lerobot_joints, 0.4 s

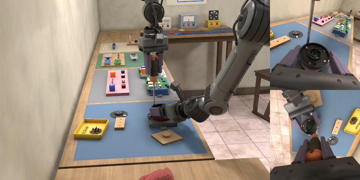R joints 83 -1 -124 90 -57 -7 -106, 373 23 209, 1 0 -100, 95 30 1, 33. L joints 21 28 -97 62 27 26 -138, 343 30 58, 43 -85 -31, -89 -45 1, 81. Torso joints 668. Base. Camera 505 1176 544, -5 -94 -33, -100 7 -4
{"right_j1.pos": 83.4, "right_j2.pos": -1.4, "right_j3.pos": -123.9, "right_j4.pos": 90.1, "right_j5.pos": -56.5, "right_j6.pos": -7.1, "right_j7.pos": -106.1, "right_grip.pos": 35, "left_j1.pos": 20.6, "left_j2.pos": 28.1, "left_j3.pos": -97.1, "left_j4.pos": 61.9, "left_j5.pos": 26.8, "left_j6.pos": 26.0, "left_j7.pos": -138.0, "left_grip.pos": 86, "t1.pos": 668.4, "forward.pos": 0.0, "left.pos": 0.0, "turn_left.pos": 0.0}

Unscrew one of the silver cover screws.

{"right_j1.pos": 80.9, "right_j2.pos": 0.0, "right_j3.pos": -120.4, "right_j4.pos": 89.5, "right_j5.pos": -60.0, "right_j6.pos": -9.3, "right_j7.pos": -89.6, "right_grip.pos": 21, "left_j1.pos": 20.6, "left_j2.pos": 28.1, "left_j3.pos": -97.1, "left_j4.pos": 61.9, "left_j5.pos": 26.8, "left_j6.pos": 26.1, "left_j7.pos": -138.0, "left_grip.pos": 76, "t1.pos": 668.5, "forward.pos": 0.0, "left.pos": 0.0, "turn_left.pos": 0.0}
